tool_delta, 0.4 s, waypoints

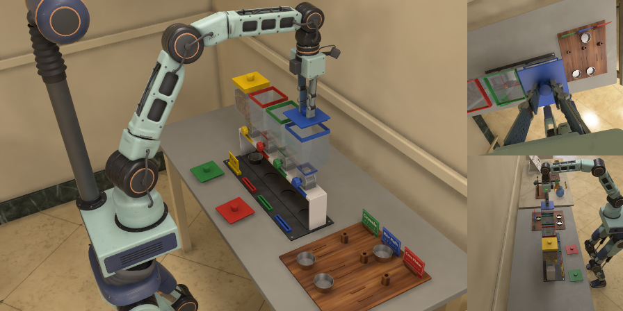R 161 764 1338, -1 100 1, 44 1 -90, 27. Base. Camera 1945, -4 57 82, 100 8 0

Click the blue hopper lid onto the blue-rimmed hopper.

R504500510500501501473 B500500500
